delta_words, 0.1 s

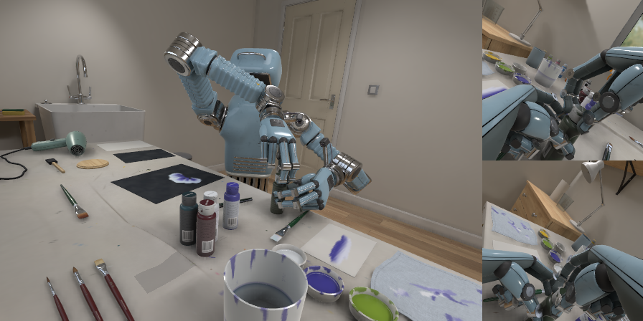R 114 195 572, 0 100 -7, 7 -7 -99, 18, tips 16 72 128, 25 104 127, 7 108 127, -10 62 61, -21 61 53. L 115 241 574, -92 34 19, 20 0 98, 27, tips 16 -69 126, 26 -113 127, 6 -113 127, -10 -64 57, -22 -63 51. Camera 293, 2 27 96, 100 -7 0

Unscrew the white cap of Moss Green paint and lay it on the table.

R left 2 near 2 ccw 24 tipright 1 close 15t501518494i499492498m500489497r500500498l500500499 L down 1 tipaway 0 close 15t501483496i498515497m499513497r500500500l501500500
